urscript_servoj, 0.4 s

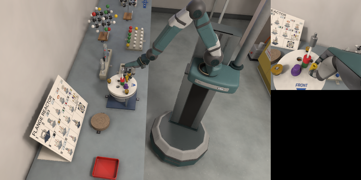R joints 72 26 128 -18 32, 249 -480 184, 36 -7 -93, -12 -99 3, 7, tips 16 31 124, 15 61 125, 7 45 63. Torso joints 700. Base. Camera 1177 -126 1173, -64 -20 -74, -36 93 5
servoj([1.2540, 0.4532, 2.2421, -0.3165, 0.5516])
rq_move(237)
set_thumb([0.016, 0.031, 0.124])
set_index([0.015, 0.061, 0.125])
set_middle([0.007, 0.045, 0.063])
set_torso([0.700])
set_base([0.000, 0.000, 0.0000])

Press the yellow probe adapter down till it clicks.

servoj([1.2589, 0.4646, 2.2670, -0.3801, 0.6377])
rq_move(255)
set_thumb([0.018, 0.045, 0.119])
set_index([0.018, 0.046, 0.121])
set_base([0.000, 0.000, -0.0001])
